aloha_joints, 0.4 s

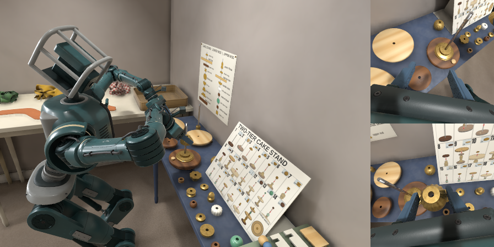R joints 118 41 -104 127 65 -69 -100, 473 -91 211, 68 17 -71, 24 -97 0, 57. L joints 125 70 -115 132 87 -49 -153, 430 173 191, 51 -44 -74, -64 -77 2, 70. Torso joints 251. Base. Camera 230 -950 735, 24 86 -45, 97 -24 4
[2.181, 1.218, -2.008, 2.309, 1.524, -0.853, -2.677, 0.63, 2.055, 0.718, -1.817, 2.217, 1.135, -1.198, -1.742, 0.52, 0.251, 0.000, 0.000, 0.000]

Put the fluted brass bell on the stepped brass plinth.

[2.181, 1.217, -2.008, 2.309, 1.523, -0.853, -2.675, 0.63, 2.107, 0.558, -1.723, 2.133, 1.281, -1.144, -1.846, 0.40, 0.251, 0.000, 0.000, 0.000]
